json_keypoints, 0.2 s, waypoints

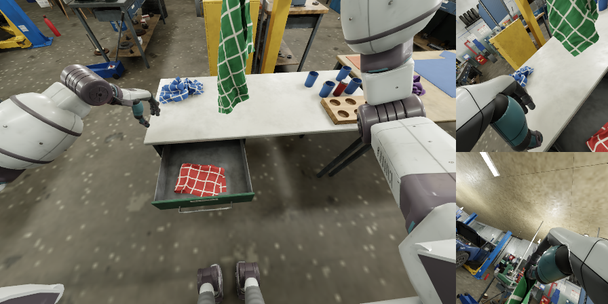R 797 -95 1491, 66 55 -50, 39 32 86, 0, tips 20 55 153, 33 64 154, 5 64 156. L 697 283 973, 0 1 -100, -94 34 0, 51, tips 21 -22 153, 30 -93 155, 6 -93 154. Base. Camera 179 -7 1444, 55 -5 -84, -9 -100 0
{"right": {"points": [716.9, -161.8, 1551.6, 792.7, -98.6, 1482.7, 800.5, -92.2, 1500.0], "thumb": [20.5, 54.5, 153.3], "index": [32.7, 64.4, 154.1], "middle": [5.3, 63.5, 156.0]}, "left": {"points": [696.6, 282.0, 1093.2, 663.9, 294.7, 973.1, 730.4, 270.7, 973.2], "thumb": [21.0, -22.2, 153.4], "index": [29.8, -93.2, 154.9], "middle": [5.9, -93.2, 154.4]}, "base": [0.0, 0.0, 0.000]}

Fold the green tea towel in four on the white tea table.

{"right": {"points": [716.8, -161.9, 1551.7, 792.6, -98.7, 1482.8, 800.4, -92.2, 1500.2], "thumb": [24.6, 84.9, 139.6], "index": [28.9, 47.8, 146.2], "middle": [6.7, 50.8, 148.8]}, "left": {"thumb": [21.0, -22.3, 153.4], "index": [29.8, -93.8, 155.2], "middle": [5.6, -93.5, 153.8]}, "base": [0.1, -0.2, 0.000]}
